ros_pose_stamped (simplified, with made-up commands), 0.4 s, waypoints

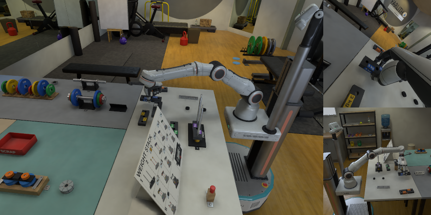R 749 60 79, -3 -11 -99, -3 -99 11, 44, tips 29 58 175, 42 122 181, 8 123 179, -14 53 84, -30 54 77. Base. Camera 580 1229 807, 6 -83 -56, -100 -9 3
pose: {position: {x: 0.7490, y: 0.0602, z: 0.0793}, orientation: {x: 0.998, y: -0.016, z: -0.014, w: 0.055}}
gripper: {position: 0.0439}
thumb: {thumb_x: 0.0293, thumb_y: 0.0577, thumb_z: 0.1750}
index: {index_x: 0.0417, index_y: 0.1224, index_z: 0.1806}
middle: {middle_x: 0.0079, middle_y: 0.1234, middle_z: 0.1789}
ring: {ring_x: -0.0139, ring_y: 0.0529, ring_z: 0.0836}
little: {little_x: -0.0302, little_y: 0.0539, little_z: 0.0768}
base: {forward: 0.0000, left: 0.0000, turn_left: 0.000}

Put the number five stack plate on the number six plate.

pose: {position: {x: 0.6741, y: 0.1257, z: 0.1733}, orientation: {x: 0.973, y: 0.223, z: -0.013, w: 0.062}}
gripper: {position: 0.0289}
thumb: {thumb_x: 0.0306, thumb_y: 0.0841, thumb_z: 0.1633}
index: {index_x: 0.0406, index_y: 0.1067, index_z: 0.1805}
middle: {middle_x: 0.0078, middle_y: 0.1088, middle_z: 0.1766}
ring: {ring_x: -0.0138, ring_y: 0.0533, ring_z: 0.0831}
little: {little_x: -0.0293, little_y: 0.0541, little_z: 0.0776}
base: {forward: 0.0000, left: 0.0001, turn_left: 0.000}
